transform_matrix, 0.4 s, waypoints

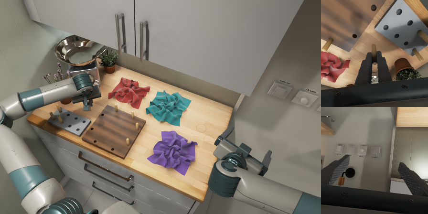R 518 -223 401, 85 -24 -47, 27 96 0, 128. L 574 512 114, 23 25 -94, -72 70 1, 13. Base. Camera 19 -74 1092, 57 20 -79, 41 -91 6
right matrix: -0.456 0.268 0.849 0.518 0.126 0.963 -0.237 -0.223 -0.881 -0.001 -0.473 0.401; gripper: 0.128
left matrix: -0.656 -0.718 0.234 0.574 -0.672 0.696 0.252 0.512 -0.344 0.008 -0.939 0.114; gripper: 0.013
base: 0.000 0.000 0.000

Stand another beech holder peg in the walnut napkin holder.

right matrix: -0.455 0.268 0.849 0.518 0.128 0.963 -0.235 -0.224 -0.881 0.002 -0.473 0.401
left matrix: -0.657 -0.715 0.238 0.601 -0.672 0.699 0.245 0.459 -0.341 0.001 -0.940 0.096; gripper: 0.000
